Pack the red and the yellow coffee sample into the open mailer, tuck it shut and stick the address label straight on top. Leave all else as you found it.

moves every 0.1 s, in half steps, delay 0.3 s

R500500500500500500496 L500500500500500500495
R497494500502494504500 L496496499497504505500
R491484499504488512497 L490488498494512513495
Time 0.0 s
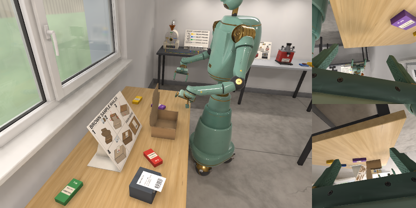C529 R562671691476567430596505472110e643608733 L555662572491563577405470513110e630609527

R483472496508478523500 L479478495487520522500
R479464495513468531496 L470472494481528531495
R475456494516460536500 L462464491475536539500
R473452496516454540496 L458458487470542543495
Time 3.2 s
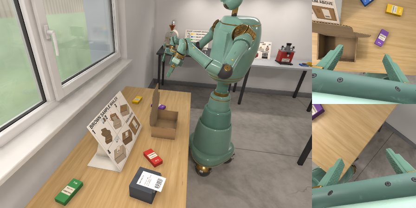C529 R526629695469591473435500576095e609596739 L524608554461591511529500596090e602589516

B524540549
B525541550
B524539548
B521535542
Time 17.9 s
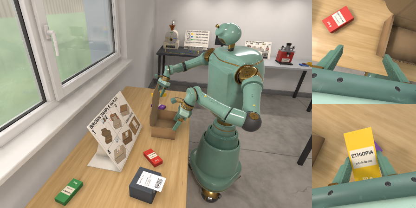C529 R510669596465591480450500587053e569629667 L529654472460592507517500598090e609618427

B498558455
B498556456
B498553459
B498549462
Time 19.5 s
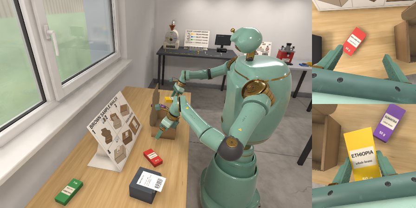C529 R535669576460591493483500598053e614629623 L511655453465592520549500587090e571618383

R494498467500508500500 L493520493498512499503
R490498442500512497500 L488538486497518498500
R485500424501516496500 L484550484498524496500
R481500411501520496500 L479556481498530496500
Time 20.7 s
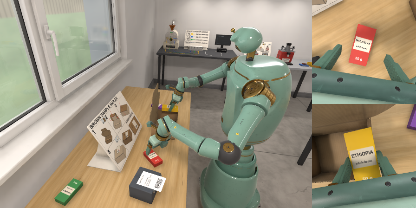C529 R528669542464593503508500600053e586636596 L503678446478594527578500562096e572627388

hold
R501498498
hold
hold
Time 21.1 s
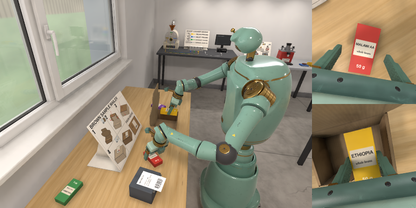C529 R526669530466594506518500598053e580636587 L500688447480594528581500558096e572631391

hold
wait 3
R488514499 L500510503
R476532496 L498522506
R476558493 L497530508
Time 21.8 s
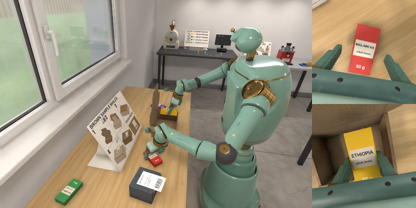C529 R526669530466594506518500598053e580636587 L500688447480594528581500558096e572631391

R481580496 L497526508499502502460
R491590499499500502500 L499516504499502502460
R496582499 L500504503500500500460
R497562500 L502498501500500500483
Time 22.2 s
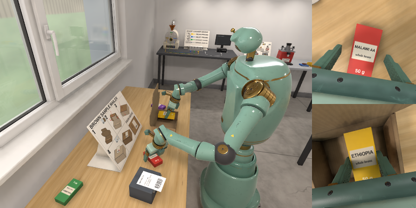C529 R521678529467594507518499598053e581638584 L500693448480594528581500558096e571633393

R500542500499500502512
R503522500
L500498500
hold
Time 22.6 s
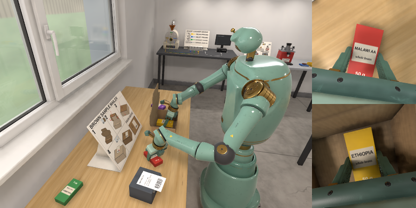C529 R520693529467594506518500598053e585644582 L500695449480594528582500558053e571634394

hold
hold
R504480501 L500480500
R507458500 L502458501
R509430497 L508434506503496500500
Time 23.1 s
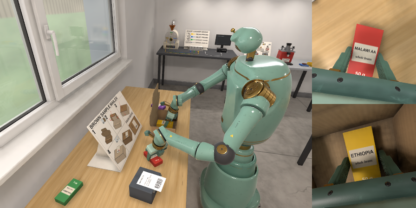C529 R520695529466594506518500598065e586644582 L500695449480594528582500558053e571634394

R513414499500498500500 L516424516506492499500
R511408512499490502500 L534426536509484497500
R507414532497482505500 L552438555514476498500
R500438549494474508500 L561448570517470497500
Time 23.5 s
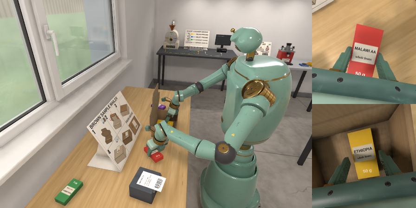C529 R521687529466594506518500598065e585643583 L500687449480594528581500559053e571631392

R493464559492468511500 L565458575518468495500
R490480564492466511500 L559466583515468496500
R491482565492466511500 L552474590509466497500
R493482563491466513500 L537482597504466498500
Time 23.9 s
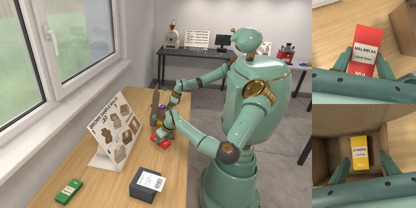C529 R523670535462593499506503600065e585638592 L510673459476591533570493571053e572627388

R491480562492466514500 L526488603497466498500e449534594
R492482558492466514500 L513498604491466496500
R491482555492464511500 L504506603486468495500
R491482548492464511500 L499508597483470496500
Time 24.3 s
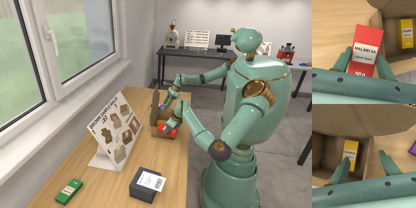C529 R521666548456588483480509598065e595636607 L520667478470590532550486585053e568631395

R491480540491466513496 L497506588484474499500
R490482535491466513500 L501506569488480499500
R490482532492466511496 L501504544493486500500
R487480525494466513500 L501500520
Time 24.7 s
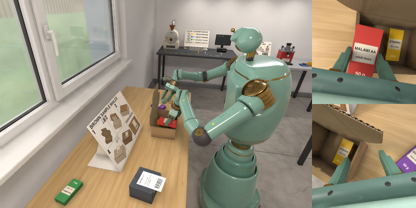C529 R518662560455582464452512587065e604632616 L522669502467593514526495596053e556635421

R489480519492466514497 L501498506
R490482515491464513500
R488482511492464511496 L501500498
R487482505492466511500
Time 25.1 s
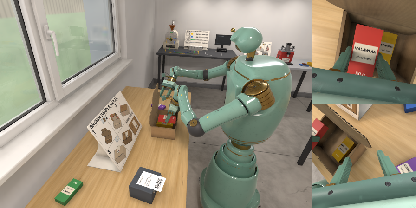C529 R516658567459575448431512572056e606630619 L522669510466594506518500598053e552633436

R486480502491466513497
R489482502491466513500
R489480502492466511497
R489482502492468511500
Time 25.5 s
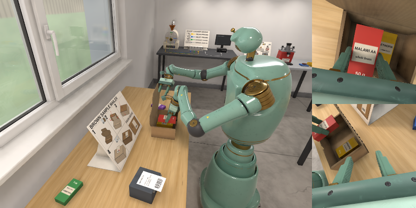C529 R513654569468568434414509551049e602630617 L522669510466594507518500598053e553633436

R490484500494470513500
R493488500496476509500
R494490501497484505500
R497494500
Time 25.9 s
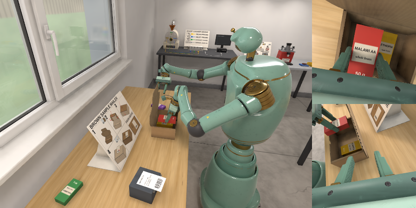C529 R511650569480561423404503528046e595628613 L522669510466594506518500598053e553633436

hold
hold
hold
hold
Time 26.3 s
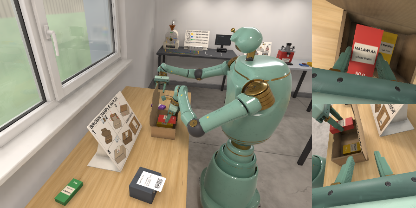C529 R509649570486558420402500518046e589626609 L522669510466594507518500598053e553633436

L491508513
L482522526
L481550528500500500500
L486576520500500500500
L491588509
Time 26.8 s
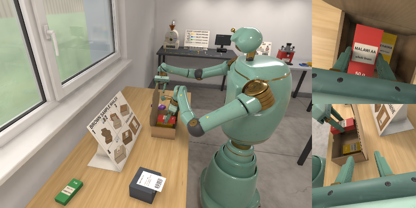C529 R509649569485559420402500518046e590626610 L520671512466594506518500598053e553634437

L496580502
L499562502
L502540501502500501512
L500524500
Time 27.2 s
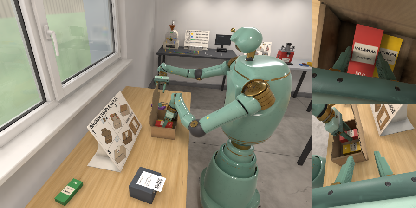C529 R509649570485559420402500518046e590626610 L517687515467594506518500598053e556638442

hold
hold
hold
hold
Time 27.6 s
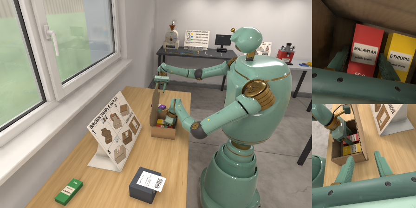C529 R509649570485559420402500518046e590626610 L517694515466594506518500598065e558641443

L504480498
L508458499
L511428498
L512408496
L503402482503506502500
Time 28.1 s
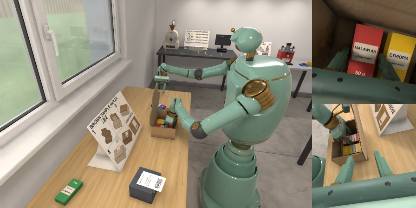C529 R509649570486559420402500518046e590626610 L518692515466594506518500598065e558641442

L491406464507514507500
L476428444513522509500
L462448432516528511500
L455458425520530514500
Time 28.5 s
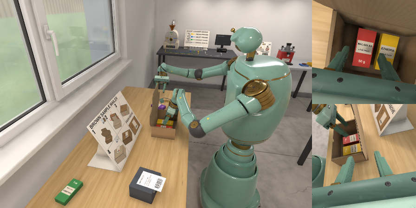C529 R509649570485559420402500518046e590626610 L519676513465593508520499598065e555637439

L455458425519530515500
L459462430519530515500
L461464436518530513500
L466468444516532511500
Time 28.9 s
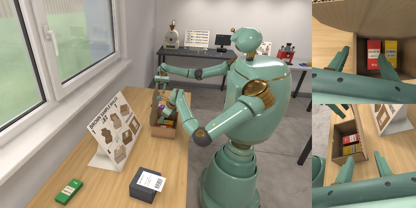C529 R509649570486559420402500518046e590626610 L511662498460587528541489591065e556634420

L468470451515534513497
L473474462514534515500
L476476468514534512500
L480480476512536511500
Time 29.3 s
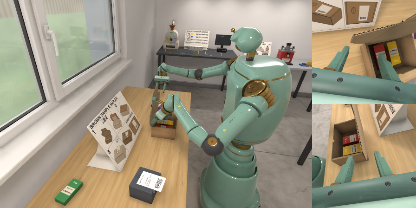C529 R509649570485559420402500518046e590626610 L503655487461580546559483579065e562631402

L483484483511536512495
L487488491509536511500
L489490495508536510497
L492492501508536510500
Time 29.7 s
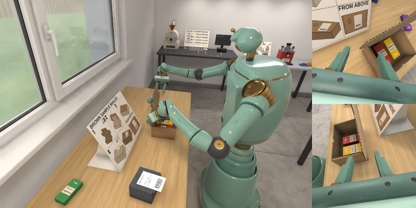C529 R509649570485559420402500518046e590626610 L497650479470570564580483557057e566628396

L494494505506536512497
L495496507505536511500
L495496507505538511497
L497498508505536511500
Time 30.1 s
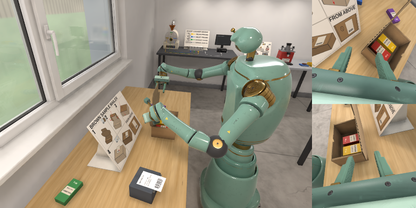C529 R509649570485559420402500518046e590626610 L495649478481565574592486536054e564629398

L494498508505536511500
L495498507504534508500
L497498508504532508496
L499498504503524507500
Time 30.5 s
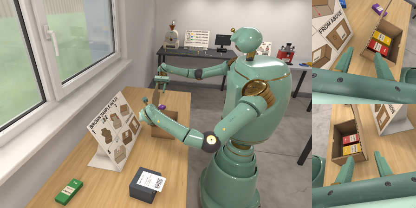C529 R509649570485559420402500518046e590626610 L494648480499561579600494506048e559628404

L500498503501516506500
L500498500500508503500
hold
hold
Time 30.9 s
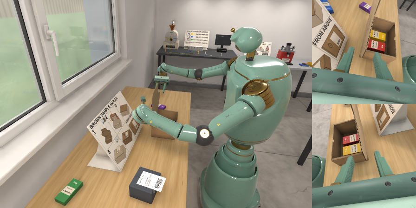C529 R509649570485559420402500518046e590626610 L493648481513559580599499485044e554626412

hold
R501504491500498500496 L505508503
R501512484500498500488 L510516510500500500491
R500520476 L511522520
R496522471500500500496 L511522527500500500486
